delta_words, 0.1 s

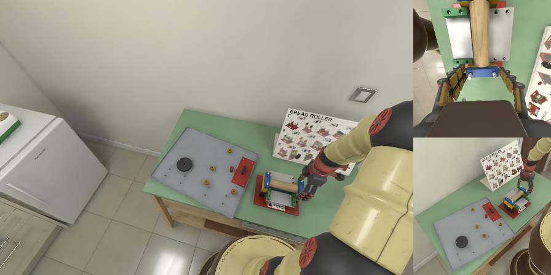R 440 838 359, 0 100 1, 27 -1 96, 86. Base. Camera 975, 0 79 62, 100 0 0

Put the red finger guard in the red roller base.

R right 0 tipaway 0 open 4
